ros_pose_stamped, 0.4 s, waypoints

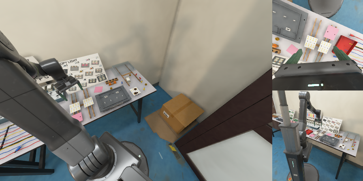R 477 -166 208, 0 0 -100, 0 100 0, 110. Base. Head -56 48. Camera -125 -66 705, 37 -56 -74, -83 -56 0
pose: {position: {x: 0.4767, y: -0.1662, z: 0.2082}, orientation: {x: 0.000, y: -1.000, z: 0.000, w: 0.001}}
gripper: {position: 0.1100}
base: {forward: 0.0000, left: 0.0000, turn_left: 0.000}
head: {pan: -0.981, tilt: 0.836}

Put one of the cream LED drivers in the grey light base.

pose: {position: {x: 0.4772, y: -0.1661, z: 0.2079}, orientation: {x: 0.000, y: -1.000, z: 0.000, w: 0.000}}
base: {forward: 0.0899, left: 0.0329, turn_left: -0.220}
